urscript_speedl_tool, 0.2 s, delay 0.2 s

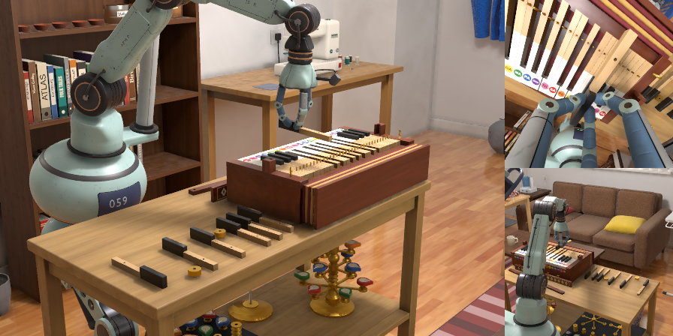R 105 396 1650, -5 100 4, -68 0 -74, 15, tips 0 -13 147, 13 10 147, -13 9 147. Base. Camera 602, 0 30 95, 100 1 0

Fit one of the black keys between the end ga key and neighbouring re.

speedl(in_tool([0.008, -0.010, 0.057, 0.00, 0.00, 0.00]), a=5)
rq_move(254)
set_thumb([0.000, 0.000, 0.000])
set_index([0.000, 0.000, 0.000])
set_middle([0.000, 0.000, 0.000])
set_base([0.000, 0.000, 0.00])
